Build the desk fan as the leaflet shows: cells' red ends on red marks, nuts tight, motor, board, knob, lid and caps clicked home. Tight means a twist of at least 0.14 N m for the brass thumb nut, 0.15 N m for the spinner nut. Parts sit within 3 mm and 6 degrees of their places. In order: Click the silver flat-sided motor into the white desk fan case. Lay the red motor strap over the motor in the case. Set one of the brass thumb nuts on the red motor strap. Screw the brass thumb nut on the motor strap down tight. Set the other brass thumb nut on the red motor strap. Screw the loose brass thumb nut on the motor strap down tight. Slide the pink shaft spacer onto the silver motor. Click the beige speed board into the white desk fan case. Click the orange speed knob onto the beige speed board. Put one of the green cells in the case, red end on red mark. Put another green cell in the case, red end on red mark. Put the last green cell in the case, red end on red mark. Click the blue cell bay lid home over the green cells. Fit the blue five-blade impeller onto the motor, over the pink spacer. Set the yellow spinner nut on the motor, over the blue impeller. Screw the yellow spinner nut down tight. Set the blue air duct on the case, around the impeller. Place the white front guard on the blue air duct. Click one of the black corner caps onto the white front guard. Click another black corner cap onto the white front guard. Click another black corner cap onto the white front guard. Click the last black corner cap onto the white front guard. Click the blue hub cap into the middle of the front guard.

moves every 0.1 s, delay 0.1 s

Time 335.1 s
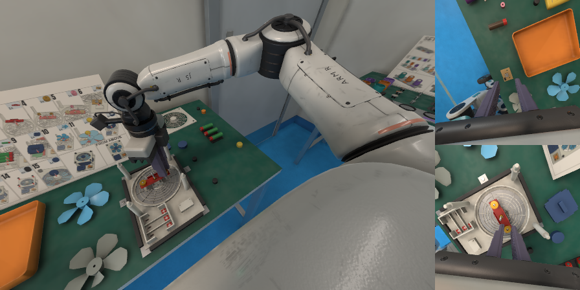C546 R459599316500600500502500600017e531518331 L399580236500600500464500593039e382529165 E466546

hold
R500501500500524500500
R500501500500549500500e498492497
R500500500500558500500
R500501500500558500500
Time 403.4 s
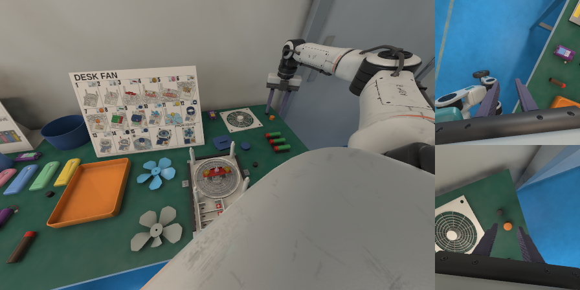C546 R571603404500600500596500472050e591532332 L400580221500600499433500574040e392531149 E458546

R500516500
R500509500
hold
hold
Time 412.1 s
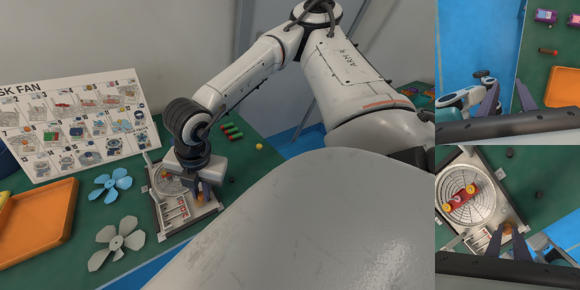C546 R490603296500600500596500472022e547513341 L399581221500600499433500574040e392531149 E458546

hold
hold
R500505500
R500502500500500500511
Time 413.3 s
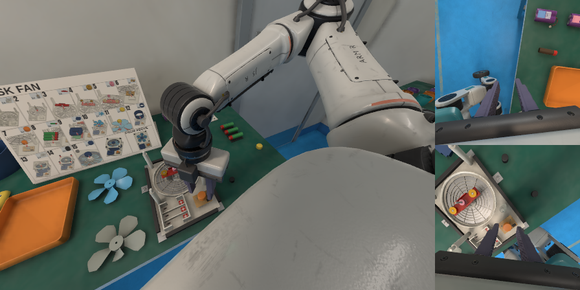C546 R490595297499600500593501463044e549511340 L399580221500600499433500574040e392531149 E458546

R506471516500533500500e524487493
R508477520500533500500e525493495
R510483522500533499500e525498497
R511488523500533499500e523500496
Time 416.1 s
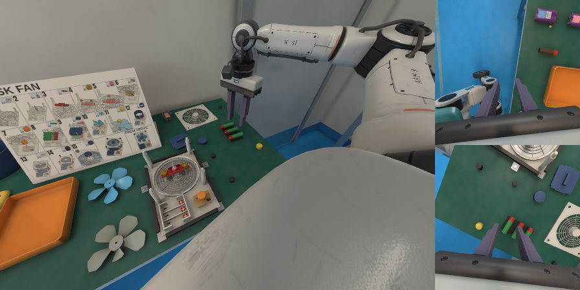C546 R520587365500600499430501572044e587521332 L399580221500600499433500574040e392531149 E458546

R504531509500525500500e501512502
R502528504501516500500
R501517501501508500500
R500505500
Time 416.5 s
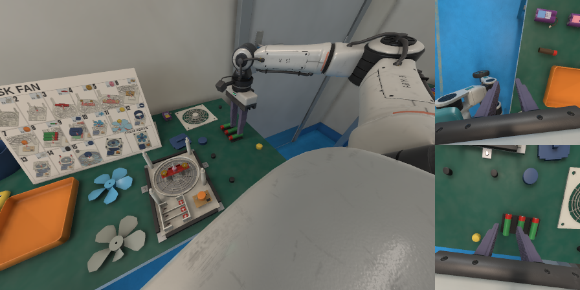C546 R521600368500600499457501591044e587525333 L399580221500600499433500574040e392531149 E458546

hold
hold
hold
R500510500500499500488
R501519499500497500500
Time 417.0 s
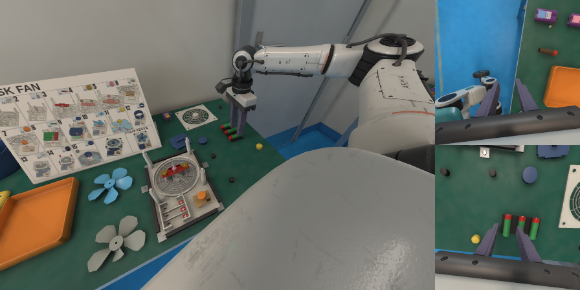C546 R521601368500600500458500591044e587526333 L399581221500600499433500574040e392531149 E458546

R501520499
R500516500
R500509500
R500503500
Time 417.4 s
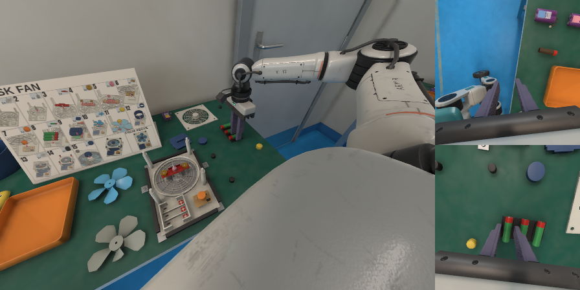C546 R522609368500600499456501590032e587528334 L399580221500600499433500574040e392531149 E458546

hold
R500500500500500500468
hold
hold
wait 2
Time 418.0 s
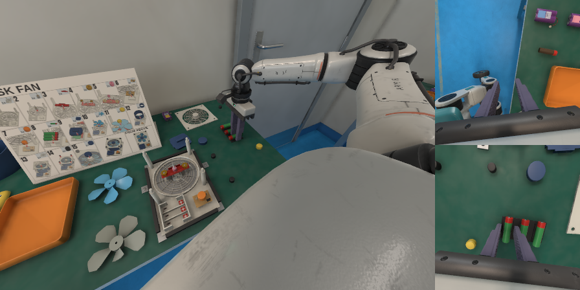C546 R522609368500600500456500590020e587528334 L399580221500600499433500574040e392531149 E458546

hold
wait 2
R500485499500497500500
R499469498500491500500
R496457494500482500500
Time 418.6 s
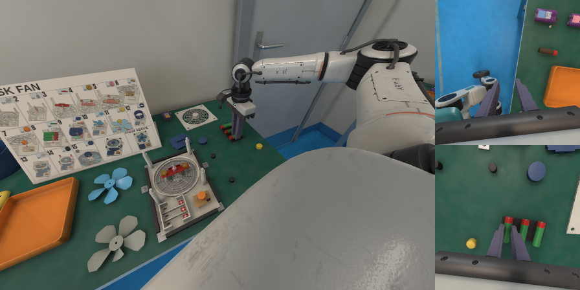C546 R522606368500600500454500589017e587527333 L399580221500600499433501574040e392531149 E458546

R493452488500474500500
R489454480500469500500
R486461474499467499500
R483472469499466499500
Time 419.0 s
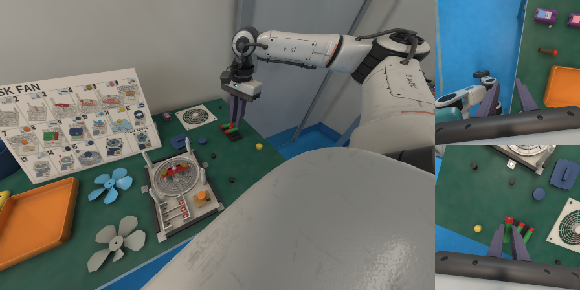C546 R519587362499600500426499567017e588524333 L399580221500600499433501574040e392531149 E458546

R480482465499466500500
R480490463500467500500e489489503
R480495464500467500500e488488503
R480499465499467500500
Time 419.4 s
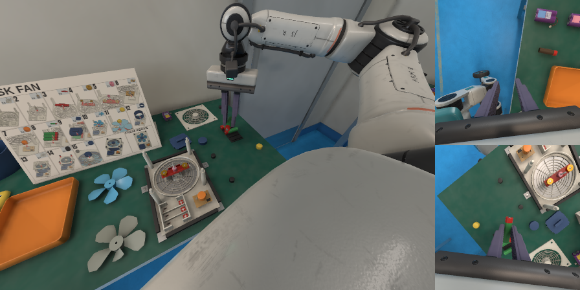C546 R510578348501600500402501521017e583519334 L399581221500600499433500574040e392531149 E458546

R480500465499467500500
R481500465499467500500
R481500465499467501500
R481500466499467501500
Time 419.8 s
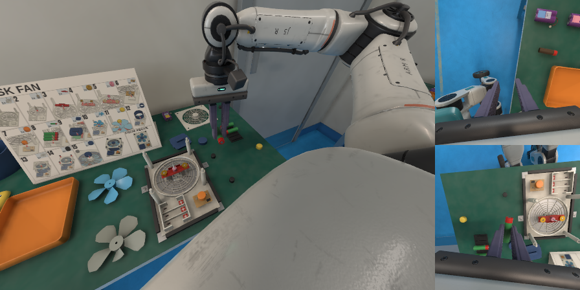C546 R502577332501600501404501470017e576515336 L399581221500600499433501574040e392531149 E458546

R481500466499467500500e476488503
R480500466499467500500
R480500465500467500500
R480500465500467501500
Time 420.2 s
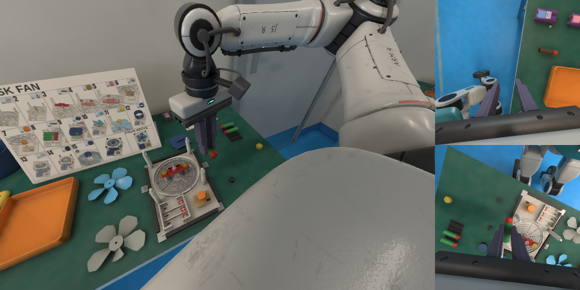C546 R493577317501600500431501427017e565510338 L399580221500600499433501574040e392531149 E458546

R480500464499467501500
R479502463499467500500
R479506462499467500500e459493496
R478513461499467500500
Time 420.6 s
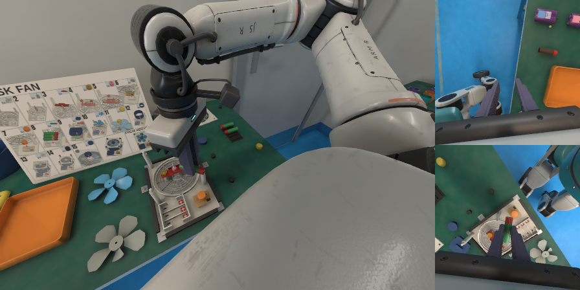C546 R484577301501600501476501403017e549507338 L399580221500600499433500574040e392531149 E458546

R479522463499468500500
R482533470499469501500
R487541477499472501500
R493540487500480501500
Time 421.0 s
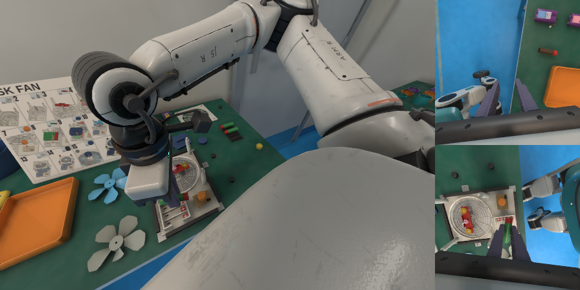C546 R476587286501600501525501403017e529509336 L399580221500600499433500574040e392531149 E458546

R497531496500489501500
R500517500
R501506500500499500500
hold
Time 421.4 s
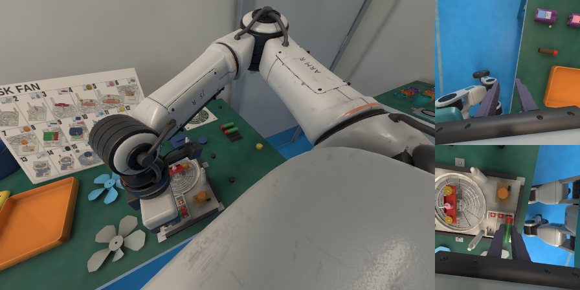C546 R474600282500600500544500410017e522517336 L399580221500600499433500574040e392531149 E458546

hold
hold
R500500500
R500502500499500500500
R500504500
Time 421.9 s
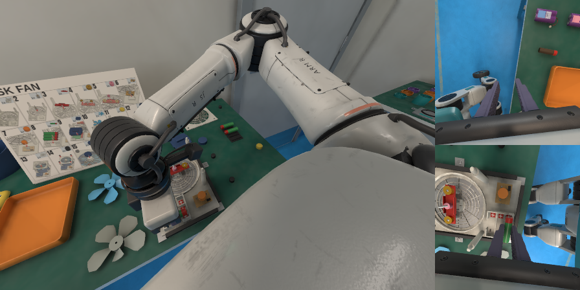C546 R474601282500600501545501410017e522517336 L399580221500600499433500574040e392531149 E458546

R500504501
R500504500
R500505500e498500499
R500505500e498500499
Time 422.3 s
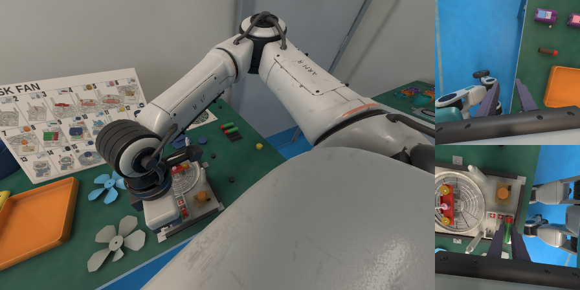C546 R474603282500600500545500410017e522518337 L399580221500600499433500574040e392531149 E458546

R500504500
R500504500
R500504500
R500504500
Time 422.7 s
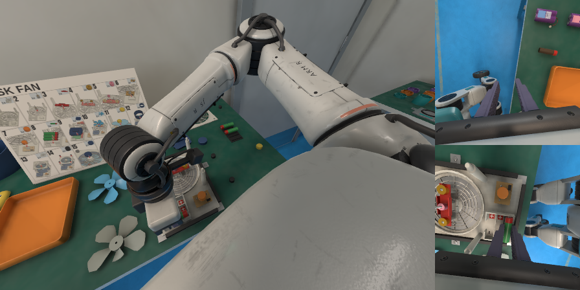C546 R474605282500600500545500411017e522519337 L399580221500600499433500574040e392531149 E458546

R500504500
R500503500
hold
hold
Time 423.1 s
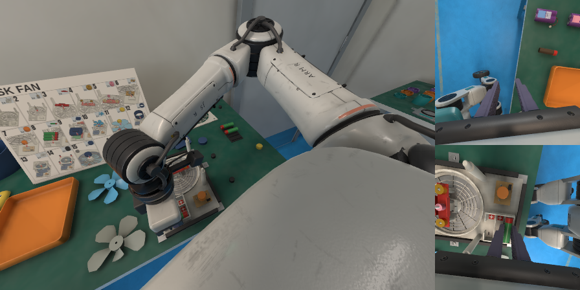C546 R474606282500600500545500411017e521520337 L399580221500600499433500574040e392531149 E458546

hold
R500500500500500500510
R500500500500500500507
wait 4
R500492500500501500500
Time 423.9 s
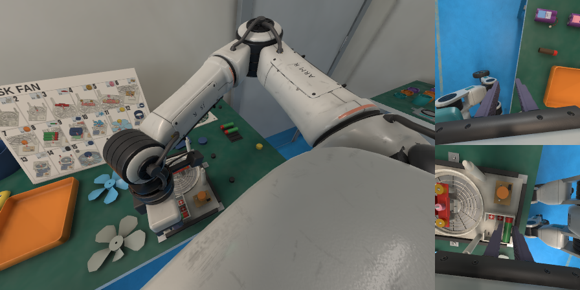C546 R474606282500600500545500411024e521520337 L399580221500600499433500574040e392531149 E458546

R501478501500503500500
R503463506500510500520
R505453513500521500500e525473500
R509454522500530500500
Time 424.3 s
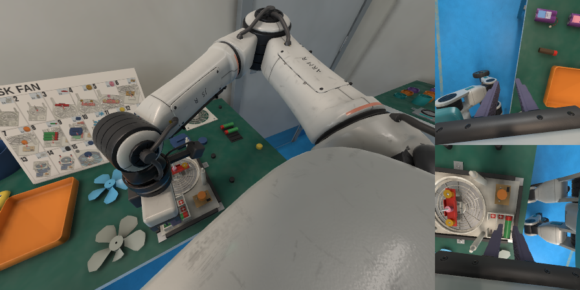C546 R474597283500600500538500408024e525515337 L399580221500600499433500574040e392531149 E458546

R514463531500533500500
R518475537500534499500
R518485539500534499500
R518492539500534499500
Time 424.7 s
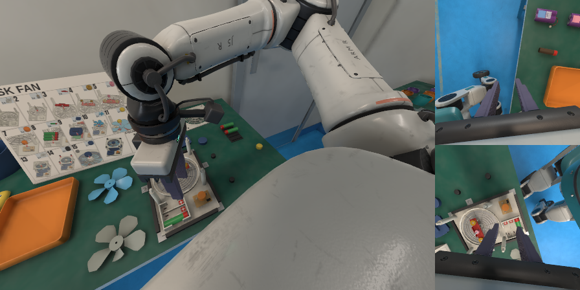C546 R480581296499600500491500400044e542508338 L399580221500600499433500574040e392531149 E458546

R518497539501534499500
R517500539501534499500e532503499
R516500538501533500500
R516500537501533500500
